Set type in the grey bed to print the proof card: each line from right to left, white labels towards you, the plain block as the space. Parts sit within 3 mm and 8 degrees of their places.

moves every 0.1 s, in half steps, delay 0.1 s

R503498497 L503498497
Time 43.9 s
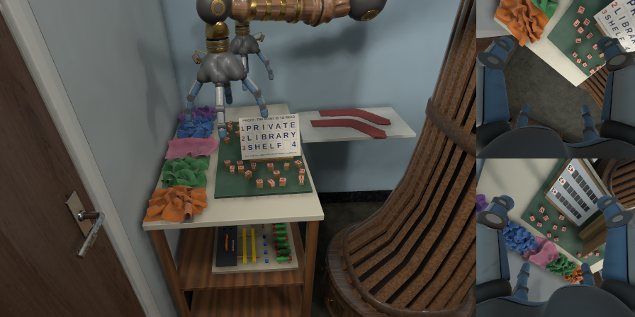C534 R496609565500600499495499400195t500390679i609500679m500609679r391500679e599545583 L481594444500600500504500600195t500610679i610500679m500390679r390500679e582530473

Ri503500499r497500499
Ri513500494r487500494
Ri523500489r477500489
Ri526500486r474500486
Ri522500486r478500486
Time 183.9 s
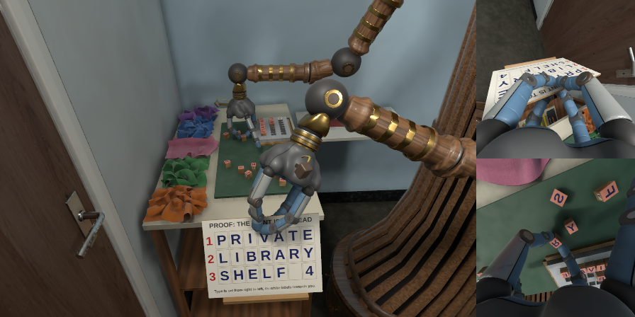C534 R488667544499600500589500545019t500482680i646500657m500520680r354500658e592590534 L501616356450576459440435453004t500512675i511500675m500488676r489499676e633600374

Ri494500505r506500505 Lt495479485
R502490499i493500506r507500506 Lt495479485
R502478499t500502499i495500504 Lt495479485
R503464501i496500503r504500503 Lt495479485
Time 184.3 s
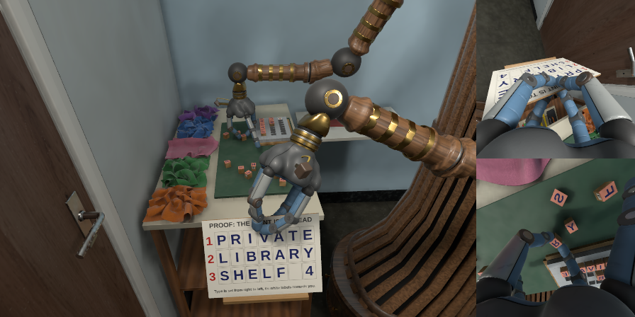C534 R488666544499600500589500545019t500482679i640500662m500520679r360500663e592590534 L501616356450576459440435454004t500512675i511500675m500488676r489499676e633600374

R503456501500498500500e496496511 Lt495479485r534515471
R510458502502486499500e501498513 Lt495479485
R518464505503468501500 Lt495479485
R528468509503442501500 Lt495479485
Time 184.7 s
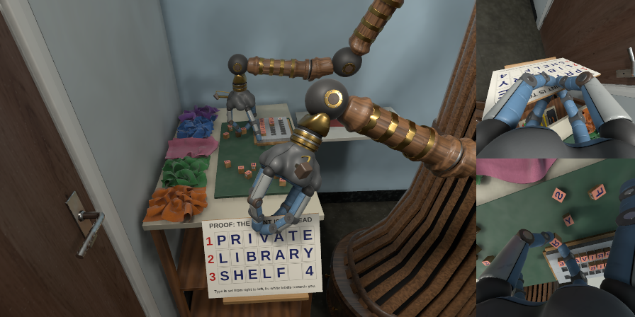C534 R490656545499600501583500555019t500482679i637500664m500520679r363500665e595591535 L501616356450576459440435454004t500512675i511500675m500488676r489499676e633600374

R540470515505420502500 Lt495479485
R545480517507412501500 Lt495479485
R542490516509412500500 Lt495479485
R540498515510414498500e538512496 Lt495479485
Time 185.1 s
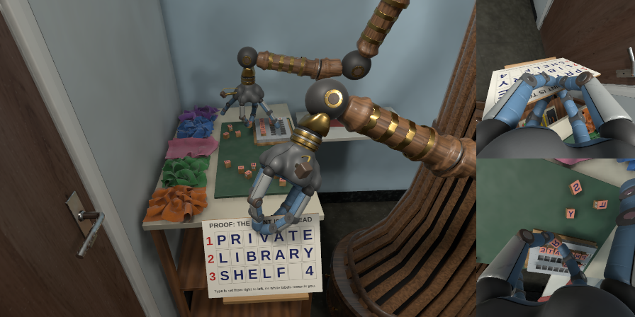C534 R497652548495600504541498591019t500482679i637500664m500520679r363500665e602594534 L502616356450576459440435453004t500512675i511500675m500488676r489499676e633600374

R540500515510418498500e537512494 Lt495479485
R540500515510420498500e538512487 Lt495479485
R539500513510420498500 Lt495479485
R539498513511422495500 Lt495479485
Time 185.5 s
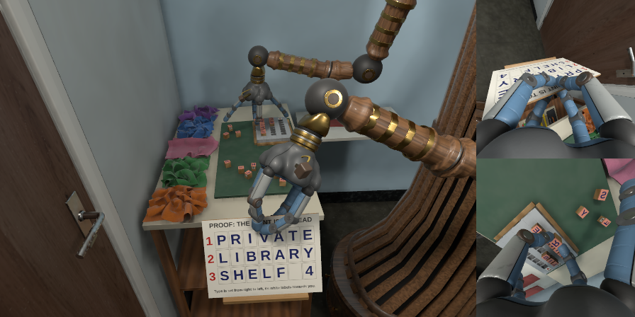C534 R506652551492599507479491597019t500482679i637500664m500520679r363500665e612597531 L501616356450576459440435453004t500512675i511500675m500488676r489499676e633600374

R539498513511422495500 Lt495479485
R539500513511422495500 Lt495479485
R536500512513424494500 Lt495479485
R536498512515424493500 Lt495479485
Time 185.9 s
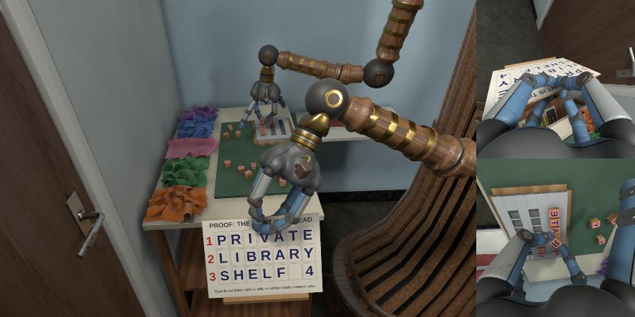C534 R514652554490599510428486568019t500482679i637500664m500520679r363500665e620600524 L502616356450576459440435453004t500512675i511500675m500488676r489499676e633600374

R536504512515426493500 Lt495479485
R537512514515428493500 Lt495479485
R534516511513434494500 Lt495479485
R524514509509454496500 Lt495479485
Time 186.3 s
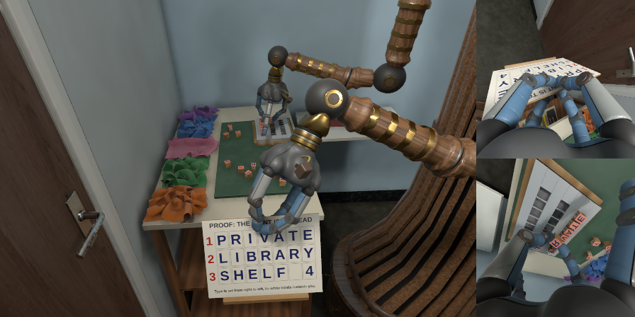C534 R521654557487598514403485517019t500482679i637500664m500520679r363500665e626601513 L501616356450576459440435453004t500512675i511500675m500488676r489499676e633600374

R513510505507474497500 Lt495479485
R506504504504488498500 Lt495479485
R504502498 Lt495479485
Lt495479485
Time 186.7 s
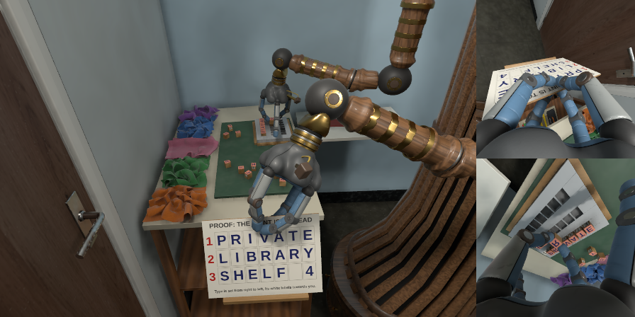C534 R523656558486598515401486498019t500482679i637500664m500520679r363500665e628601508 L501616356450576459440435453004t500512675i511500675m500488676r489499676e633600375

R504500498502500499500 Lt495479485
R503498501 Lt495479485
R503498501500500500500 Lt495479485
Lt495479485
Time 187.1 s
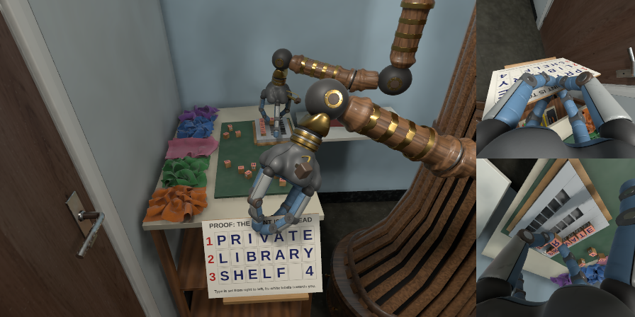C534 R523656558486598515401487498019t500482679i637500664m500520679r363500665e628601508 L502616356450576459440435453004t500512675i511500675m500488676r489499676e633600375

Lt495479485
R503502501 Lt495479485
R501510502497500499500 Lt495479485
R501516502 Lt495479485
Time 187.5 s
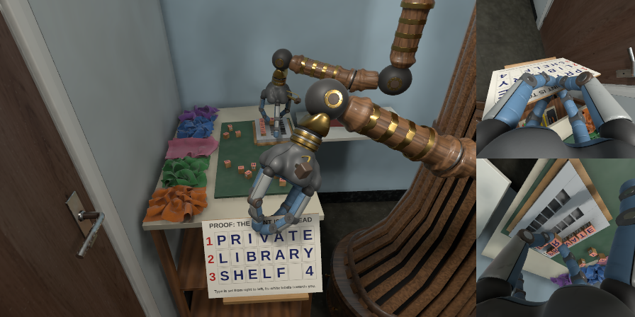C534 R524656558486598515401487498019t500482679i637500664m500520679r363500665e629601508 L501616356450576459440435453004t500512675i511500675m500488676r489499676e633600374

R501518502 Lt495479485
R503516501 Lt495479485
R503512501 Lt495479485
R504508498 Lt495479485
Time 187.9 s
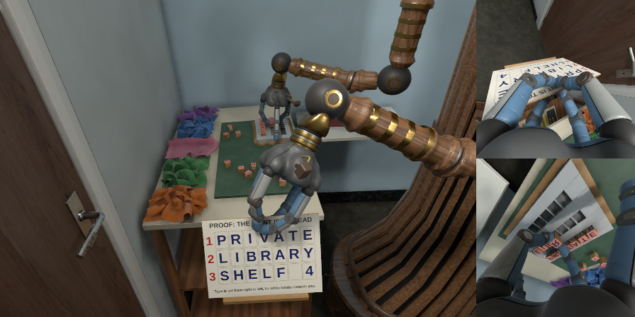C534 R523660559487598514401487498019t500482679i637500664m500520679r363500665e628601509 L501616356450576459440435453004t500512675i511500675m500488676r489499676e633600375

Lt495479485
R504500498 Lt495479485
R506500495 Lt495479485
R506500495497498497500 Lt495479485
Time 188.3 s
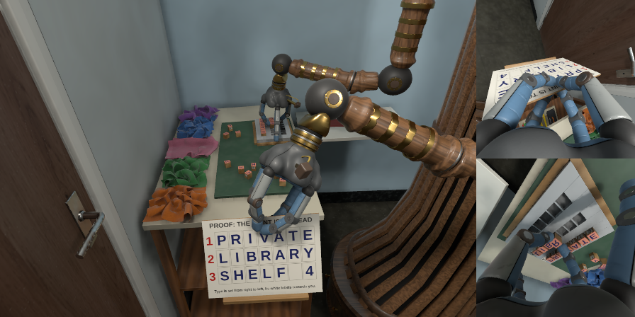C534 R524661558487598514401487498019t500482679i637500664m500520679r363500665e629601508 L501616356450576459440435453004t500512675i511500675m500488676r489499676e633600374

R503500501492498493500 Lt495479485
R497502508486500489500 Lt495479485
R492506510482500484500 Lt495479485
R492506512481500482500 Lt495479485
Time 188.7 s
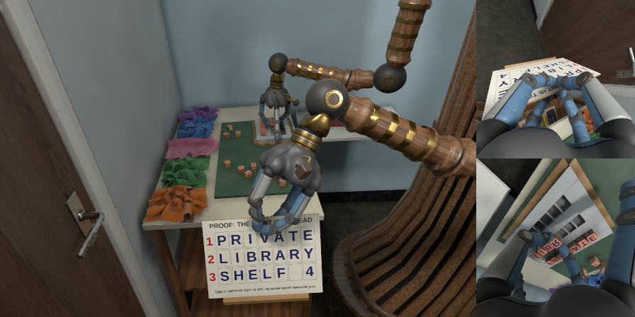C534 R524662558493600507400493498019t500482679i637500664m500520679r363500665e626601513 L502616356450576459440435453004t500512675i511500675m500488676r489499676e633600375

R496504511486500489500 Lt495479485
R499504503493500494500 Lt495479485
Lt495479485
Lt495479485
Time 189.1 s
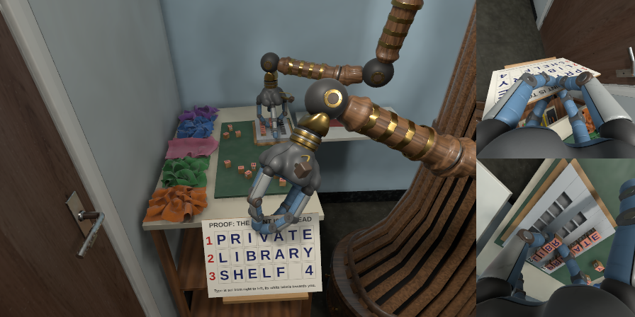C534 R523663559501600499400501498018t500481679i637500664m500519679r363500665e620600525 L501616356450576459440435454004t500512675i511500675m500488676r489499676e633600374

Lt495479485
Lt495479485
Lt495479485
Rt500502499 Lt495479485
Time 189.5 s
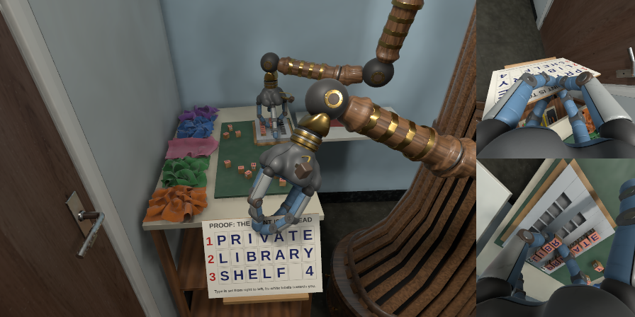C534 R523663559501600499400501498019t500481679i637500664m500519679r363500665e620600526 L501616356450576459440435454004t500512675i511500675m500488676r489499676e633600374

R503498501t500501499m500499499 Lt495479485
Rt500499500m500501500 Lt495479485
Rt500499500 Lt495479485
Rt500498500m500502500 Lt495479485
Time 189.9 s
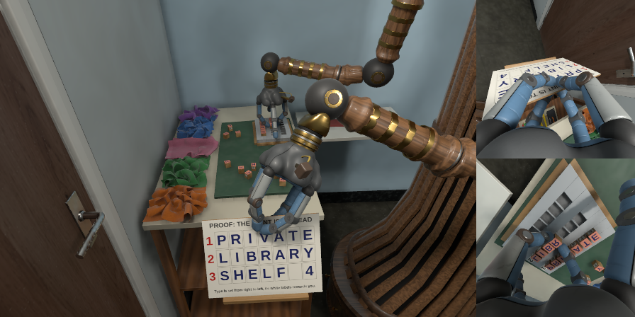C534 R523663559501600499400501498020t500480679i637500664m500520679r363500665e620600526 L501616356450576459440435453004t500512675i511500675m500488676r489499676e633600374

Rt500498500m500503500 Lt495479485
Rt500496500m500505500 Lt495479485
Rt500497500m500506501 Lt495479485
Rm500506501 Lt495479485
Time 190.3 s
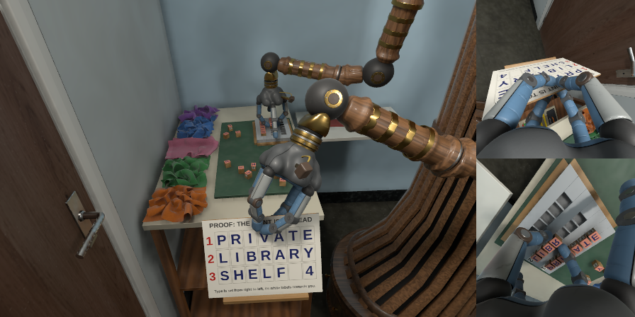C534 R523663559501600499400501498024t500477680i637500664m500521678r363500665e620600526 L502616356450576459440435454004t500512675i511500675m500488676r489499676e633600374

Rm500506502 Lt495479485
Rm500507502 Lt495479485
R500494500e499498513 Lt495479485
R500484500m499508503 Lt495479485
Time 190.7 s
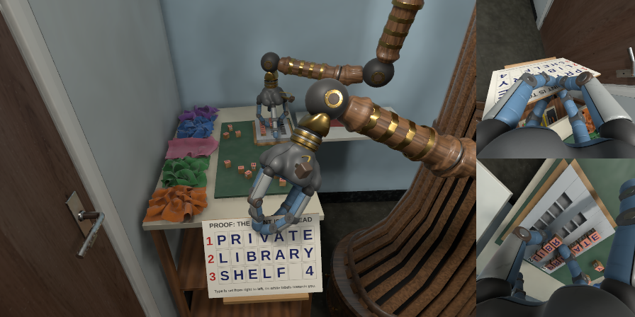C534 R523663559501600499400501498027t500476679i637500664m500522677r363500665e620600525 L502616356450576459440435454004t500512675i511500675m500488676r489499676e633600374

R502474499 Lt495479485
R503466497i502500499m500501501r498500499 Lt495479485
R507466481498486501500i505500496m500496500r495500496 Lt495479485
R510472458498466501500i506500495m500495499r494500495 Lt495479485
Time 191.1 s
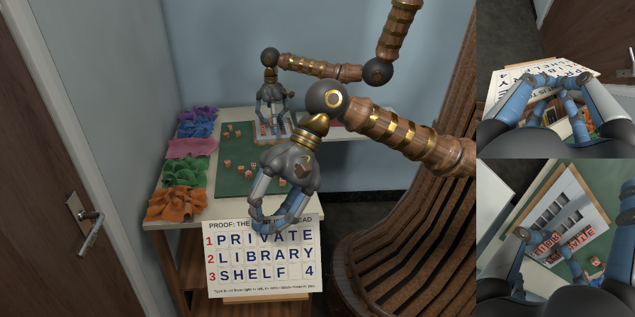C534 R523656558500600498400500494032t500476679i639500663m500528680r361500663e621600526 L501616356450576459440435454004t500512675i511500675m500488676r489499676e633600374

R519484426500438500500i505500495r494500495 Lt495479485
R527494395500412500500i504500497 Lt495479485
R531500379500400500500t500500499i503500498r497500498 Lt495479485
R530500377500400500500 Lt495479485
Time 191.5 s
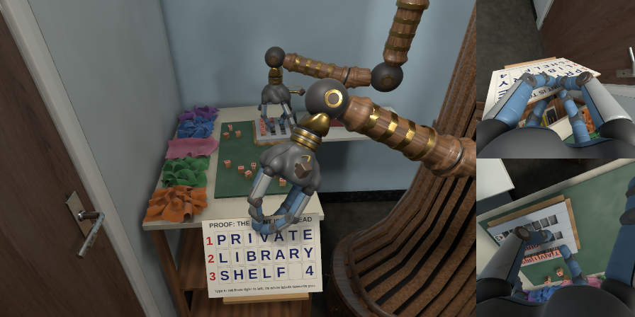C534 R527654541501600498416500446029t500476679i645500658m500525679r355500658e625601516 L501616356450576459440435454004t500512675i511500675m500488676r489499676e633600374

R528500378500400500500 Lt495479485
R529500379500400500500r499500499 Lt495479485
R530506381500398500500r498500498e538494443 Lt495479485
R530512381500398500500 Lt495479485
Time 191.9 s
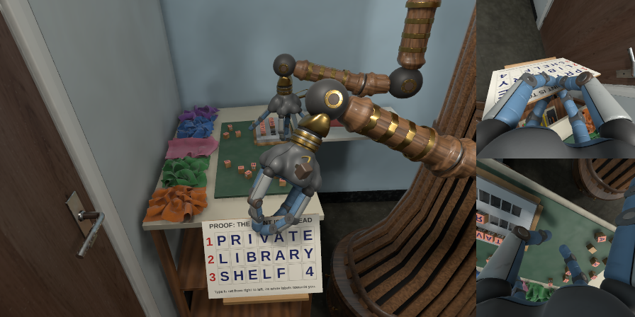C534 R533655514501600499477500403029t500476678i646500658m500525679r356500659e633601499 L501616356450576459440435453004t500512675i511500675m500488676r489499676e633600374

R529518384500402500500 Lt495479485
R528520388500406500500 Lt495479485
R522518418500430500500 Lt495479485
R514514450498458501500e511498495 Lt495479485
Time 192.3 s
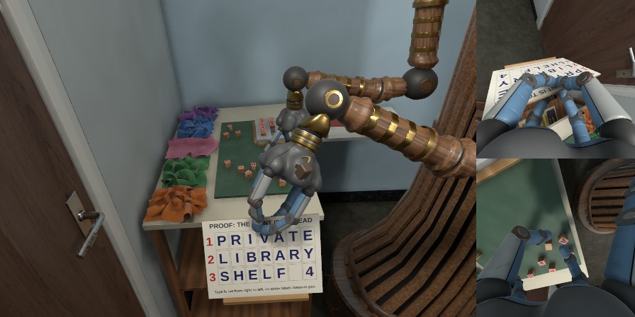C534 R539659489501600501548500412029t500476678i646500658m500525679r356500659e641600492 L502616356450576459440435453004t500512675i511500675m500488676r489499676e633600375

R507508477498478501500e506498493 Lt495479485
R503502492498492501500 Lt495479485
R502500499 Lt495479485
Lt495479485
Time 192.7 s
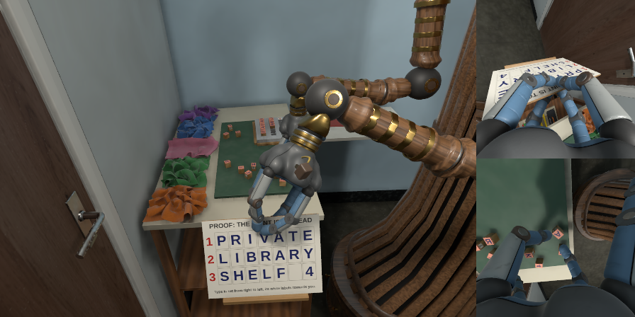C534 R540660484501600500561500420029t500476678i646500658m500525679r356500659e643599491 L501616356450576459440435453004t500512675i511500675m500488676r489499676e633600375

R501498502500500500500 Lt495479485
R501498502 Lt495479485
Lt495479485
Lt495479485
Lt495479485
R502500504 Lt495479485
Lt495479485
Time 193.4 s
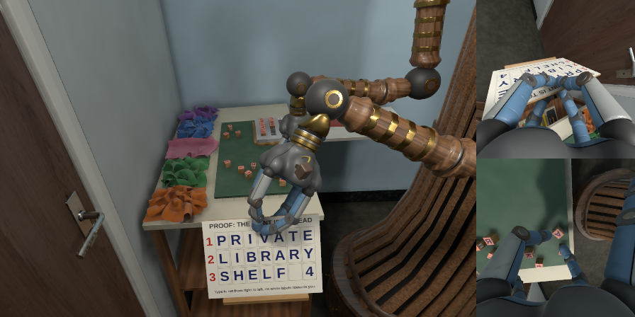C534 R540660484501600500561500420029t500476678i646500658m500525679r356500659e643599491 L501616356450576459440435453004t500512675i511500675m500488676r489499676e633600375

Lt495479485
R503498501 Lt495479485
Lt495479485
R506502504 Lt495479485
R510514508498500501500 Lt495479485
